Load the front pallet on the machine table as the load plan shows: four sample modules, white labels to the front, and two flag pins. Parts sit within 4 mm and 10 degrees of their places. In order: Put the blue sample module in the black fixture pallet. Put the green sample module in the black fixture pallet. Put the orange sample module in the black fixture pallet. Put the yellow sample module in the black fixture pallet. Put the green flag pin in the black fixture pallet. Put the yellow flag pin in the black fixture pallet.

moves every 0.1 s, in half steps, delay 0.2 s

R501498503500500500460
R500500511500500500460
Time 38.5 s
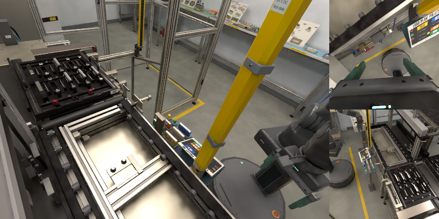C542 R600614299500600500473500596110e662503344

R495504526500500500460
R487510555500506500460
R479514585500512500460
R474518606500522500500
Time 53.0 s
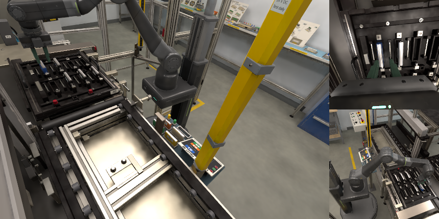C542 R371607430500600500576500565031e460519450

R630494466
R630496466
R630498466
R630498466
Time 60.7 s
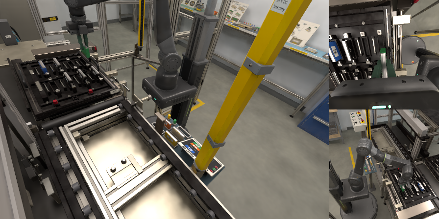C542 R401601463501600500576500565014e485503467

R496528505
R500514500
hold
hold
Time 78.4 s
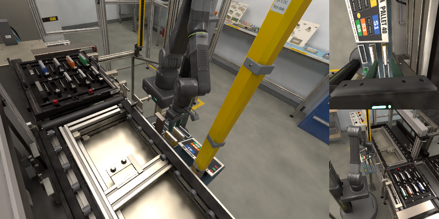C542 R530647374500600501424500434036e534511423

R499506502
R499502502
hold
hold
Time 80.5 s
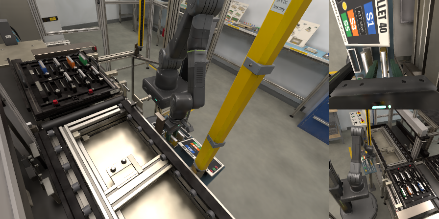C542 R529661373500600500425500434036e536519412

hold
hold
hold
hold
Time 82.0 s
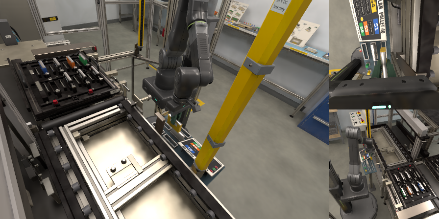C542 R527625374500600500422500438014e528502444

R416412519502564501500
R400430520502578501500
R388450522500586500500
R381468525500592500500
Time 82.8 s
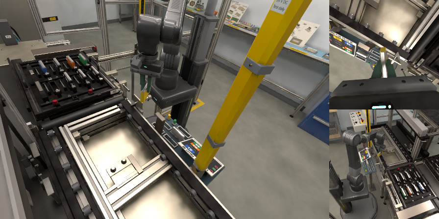C542 R486597382501600500409501542014e517498459

R375502527502594501500
R375502527499594502500
R376502526499594502500
R376502526501594503500
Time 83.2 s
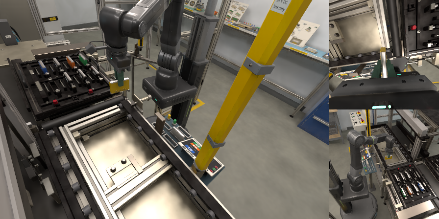C542 R459597388501600500459500591014e509500454

R375502527502594501500
R375502527500592500500
R373504528499582502500
R373506528501572503500
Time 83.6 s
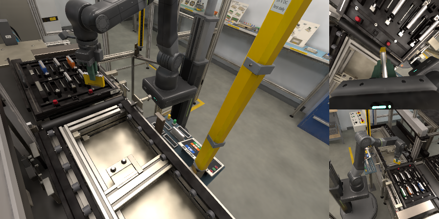C542 R432597393501600500528500596014e495504447

R375508527501556503500
R380514527499540502500
R394522524499524502500
R413528520500512500500
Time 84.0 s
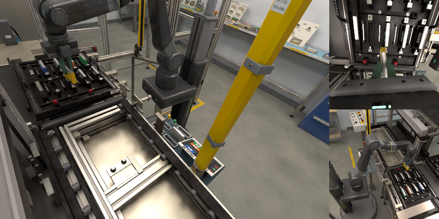C542 R404599399500600500570500571014e478512442

R447532512
R475534507501500503500
R495522502
R500510500
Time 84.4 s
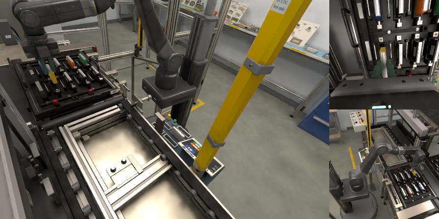C542 R388605402501600500576499565014e468518439

hold
hold
hold
hold
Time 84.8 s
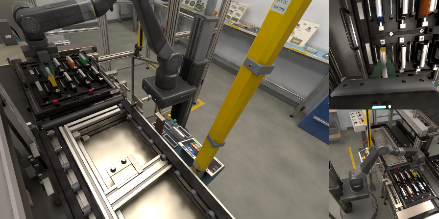C542 R387608402500600500576500565014e467519439

hold
R504498500
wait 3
R501510503
R501524503
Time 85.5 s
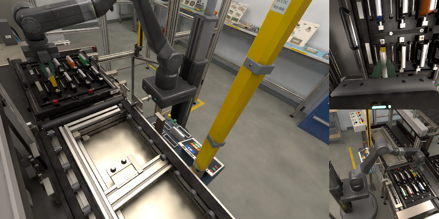C542 R388608402500600500576500565014e468518439

R502530501
R502530501
R502528501
R502522501
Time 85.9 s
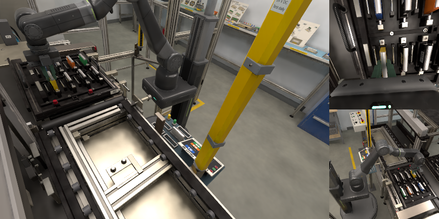C542 R388614402500600500576500565014e466520438

R502512501
R502506501
hold
hold
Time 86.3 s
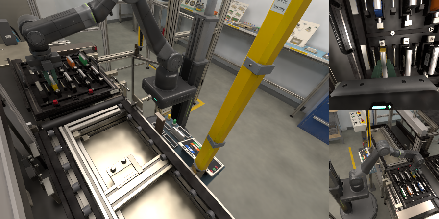C542 R388618402500600500576500565014e465521437

R502500501500500500516
hold
hold
hold
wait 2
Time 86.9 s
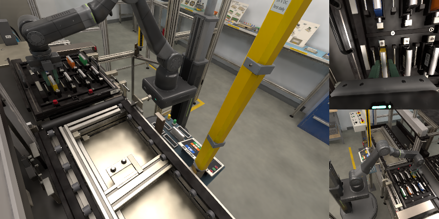C542 R388618402500600500576500565030e465521437

R502490501
R502474501
R510458502
R525450502
R556454502500500500504
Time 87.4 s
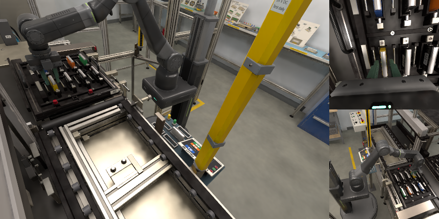C542 R388614402500600500576500565030e467519438

R591468500
R616482499
R626490501
R629496503
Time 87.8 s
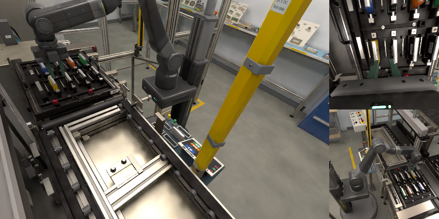C542 R403606402500600500576500565030e481510443

R629498503
R630498501
R630500501
R629500503
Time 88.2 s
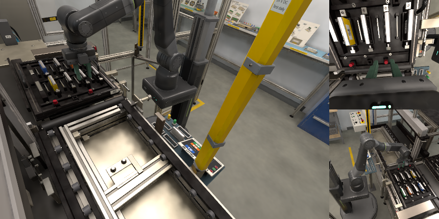C542 R431605403499600500576500565034e499502452

R627498502
R628498500
R628502500
R628506500
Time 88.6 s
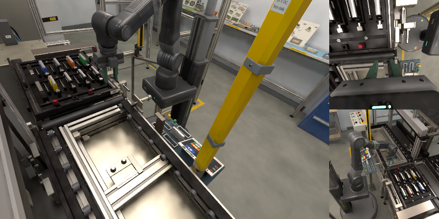C542 R459605403499600500576501565034e514498463

R628510500
R627518502
R626524501
R622534500
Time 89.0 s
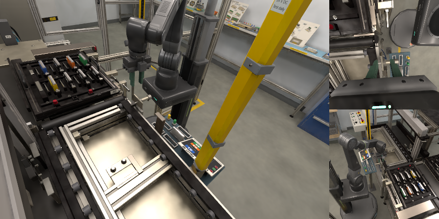C542 R488607404499600500576501565034e520497474

R620544499
R614558498
R606572497
R590588497
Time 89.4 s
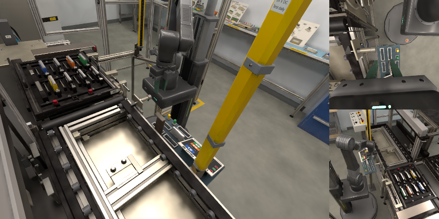C542 R514616404499600500576501565034e521497472

R572602498
R550606500
R529600499
R514582497
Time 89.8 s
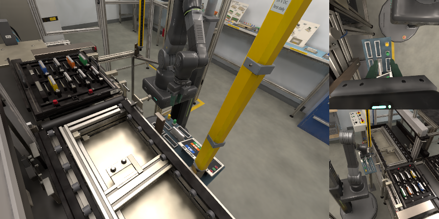C542 R533636404499600500576501565034e532500450

R504560500
R500536500
R500518500
hold
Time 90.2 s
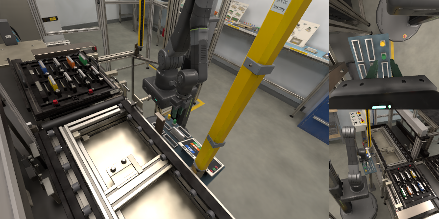C542 R536653404500600500576500565034e540507434

hold
R497500501
hold
hold
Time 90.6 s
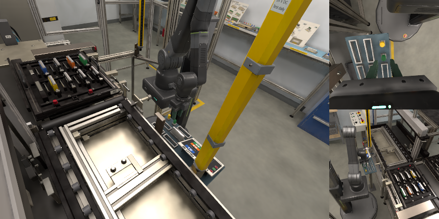C542 R536654404500600500576500565034e540508433

hold
hold
R497500501
hold
R497500503
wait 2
R500514500
R498530499
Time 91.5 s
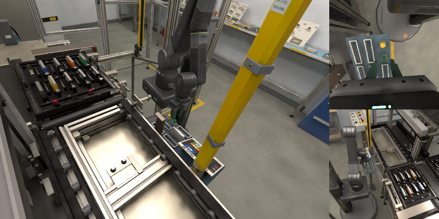C542 R535654404500600500576500565034e540508433

R498536499
R499534502
R498524504
R499512502500500500466
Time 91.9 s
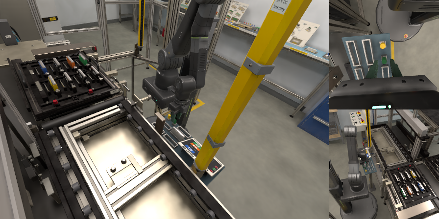C542 R535661404500600500576500565034e544513424

hold
hold
R497498501
hold
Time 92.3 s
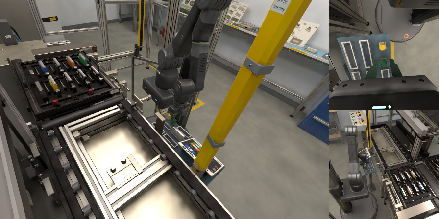C542 R535663404500600500576500565034e545514422

hold
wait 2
R499486502
R499466502
R497438501
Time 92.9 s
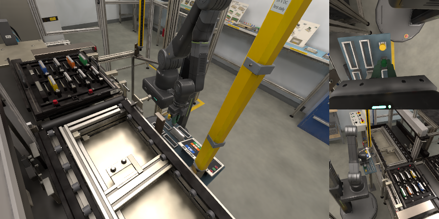C542 R535663404500600500576500565014e544513424

R494414499
R483394499
R468384497
R450384494500500500500
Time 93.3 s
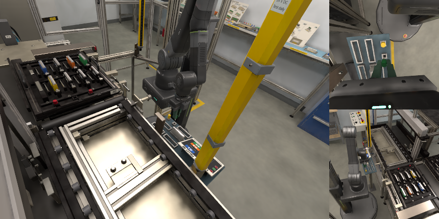C542 R534647404500600500576500565014e534502445

R432392491
R415406490
R401420486
R390436483
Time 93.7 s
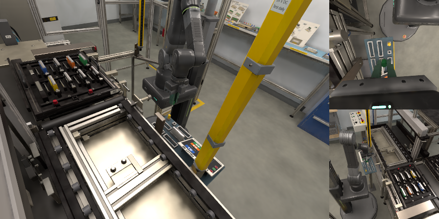C542 R522623402501600499576500565014e522497468

R381448484
R374460484
R373470483
R371480482
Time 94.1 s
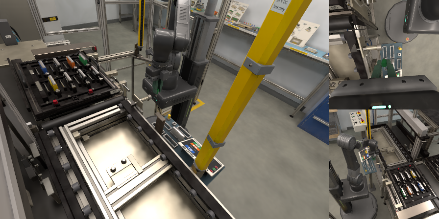C542 R498609399501600500576499565014e520497470

R369486481
R368494483
R368498483
R369502481
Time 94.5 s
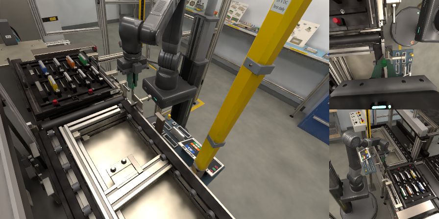C542 R470604395501600500576500565014e513498459

R369504481
R368508483
R372510485
R384516486
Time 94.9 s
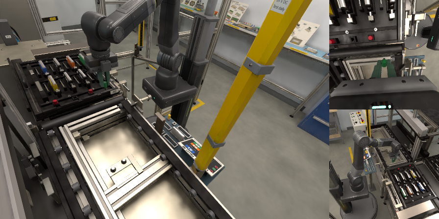C542 R442604391501600500576500565014e499503446

R405520488
R438528493
R467530497
R487522499
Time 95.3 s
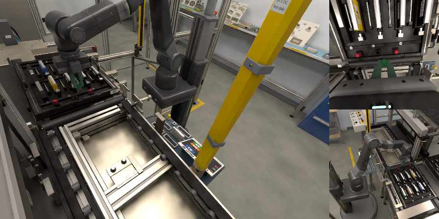C542 R419608388501600500576499565014e485510437

R497510501
hold
hold
hold
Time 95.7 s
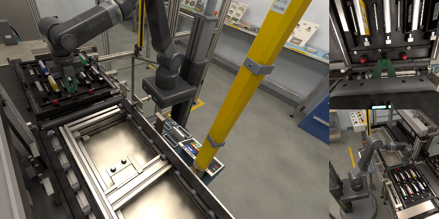C542 R416612387500600500576500565014e483512436

R502500501
hold
R504500500
hold
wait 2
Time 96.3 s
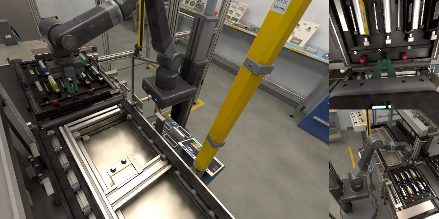C542 R416612387500600500576500565014e483512436

R501510503
R501522503
R501530503
R501528503
R501518503
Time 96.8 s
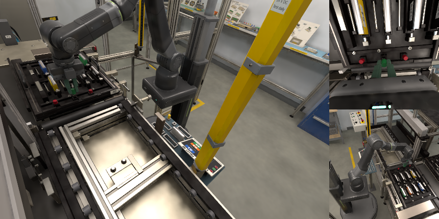C542 R416616387500600500576500565014e482513434

R501508503
R502504501
hold
hold
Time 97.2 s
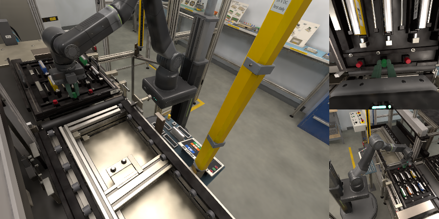C542 R416619387500600500576500565014e481514434

R502500501500500500511
hold
hold
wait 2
R501498503
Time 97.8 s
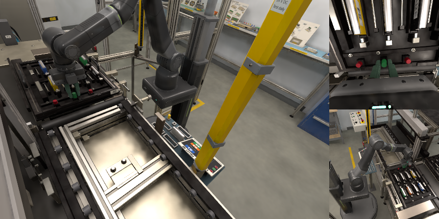C542 R416620387500600500576500565025e481514433

R501488503
R501472503
R512462503
R529460508
R561468515500500500509
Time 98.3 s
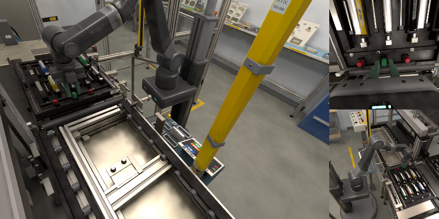C542 R417616387500600500576500565025e483512435

R597480522
R621490528
R630496531
R630498531
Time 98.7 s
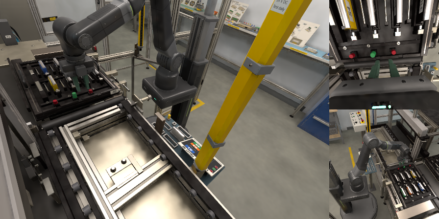C542 R433610391500600500576500565035e497504444

R631498530
R631500530
R630500531
R630504531
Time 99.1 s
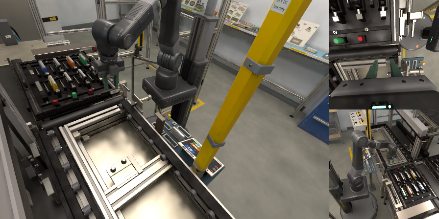C542 R461610397499600500576501565034e512499458

R631510530
R629520529
R625530527
R621546528
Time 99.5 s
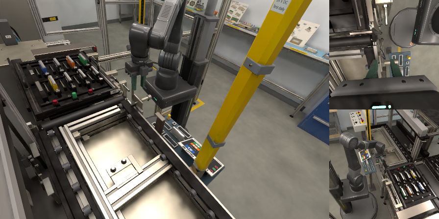C542 R490612404499600500576501565034e520497473

R614562524
R600580521
R582598517
R560606512
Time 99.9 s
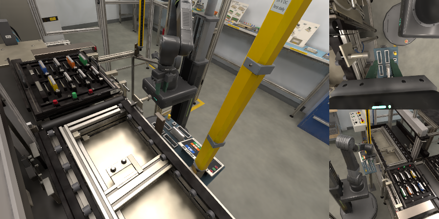C542 R516623410499600500576501565034e522497470

R536606507
R518590503
R506566501
R502542501
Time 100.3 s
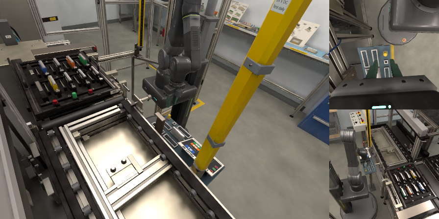C542 R527646413499600501576500565034e533502444

R500522500
hold
hold
R499500502
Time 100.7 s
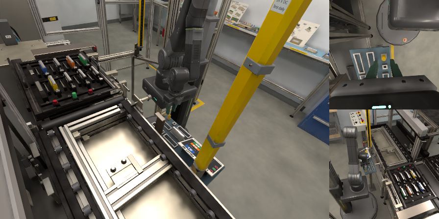C542 R528654413500600500576500565034e537506435

hold
hold
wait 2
R496498500
hold
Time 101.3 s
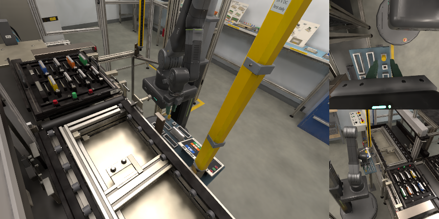C542 R528654413500600500576500565034e537506435

hold
hold
R499516502
R498532504
R499538502
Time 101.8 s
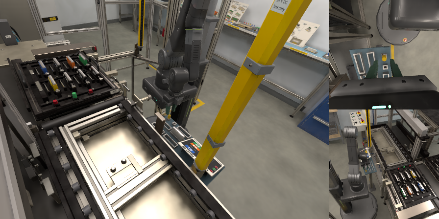C542 R527654413500600500576500565034e537507433

R499536502
R499524502
R499510502498500499466
hold
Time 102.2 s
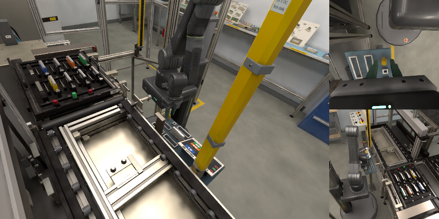C542 R527662413500600500576500565034e541513423

R497502501500500500500
hold
hold
R499498502
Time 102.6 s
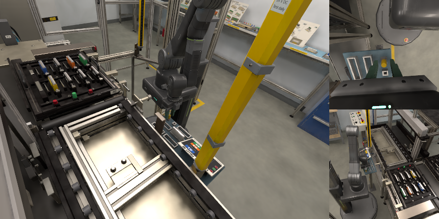C542 R527663413500600500576500565026e541514422

hold
hold
hold
R499484502
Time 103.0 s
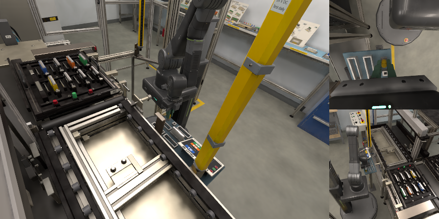C542 R527663413500600500576500565014e541514422

R499466502
R498438504
R497414501
R490392502
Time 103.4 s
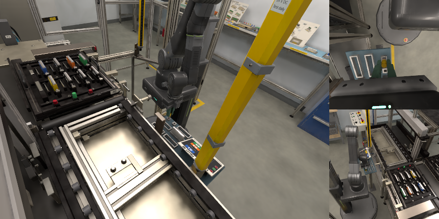C542 R527656413500600500576500565014e537507433

R480380507
R462378512
R446384514
R428396517
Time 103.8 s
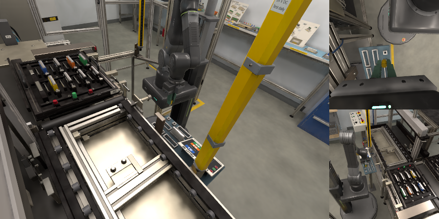C542 R523630415500600499576500565014e523497469

R413410522
R398426526
R388438528
R381452530
